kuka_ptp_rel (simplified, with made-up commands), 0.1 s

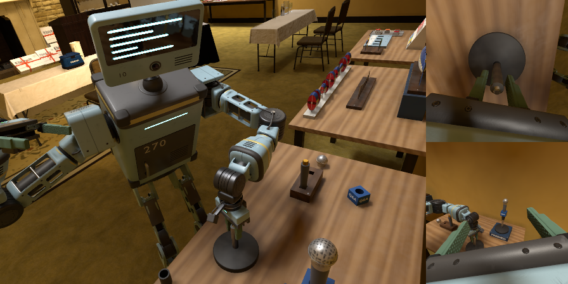R joints 39 66 51 128 -65 70 -14, 348 -354 1329, 73 68 -7, 67 -68 30, 110. L joints 106 13 -91 84 -97 86 -18, 509 11 885, 0 -1 -100, -100 -1 0, 34. Torso joints 427. Base. Camera 1002 -315 1600, -73 43 -53, 56 82 -11

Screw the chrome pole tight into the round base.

L: PTP_REL {A1 -0.11, A2 -0.02, A3 0.16, A4 -0.05, A5 -0.12, A6 0.11, A7 3.86}
L: GRIP(10.2)
